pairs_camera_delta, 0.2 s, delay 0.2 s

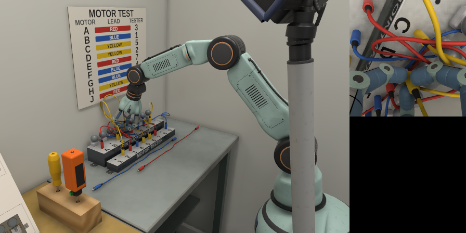R -210 44 1171, -30 81 50, -80 -50 33, 8, tips 0 -9 142, 12 5 133, -12 6 133. Base. Camera 587, 3 -93 -37

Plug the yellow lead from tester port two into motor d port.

position x=+0 y=+20 z=+9 rotation rx=-0.2 ry=+0.3 rz=+0.6 grip=-8 thumb thumb_x=+0 thumb_y=+4 thumb_z=-2 index index_x=-12 index_y=-4 index_z=-8 middle middle_x=+12 middle_y=-5 middle_z=-9 | base forward=+0 left=+0 turn_left=+0.0
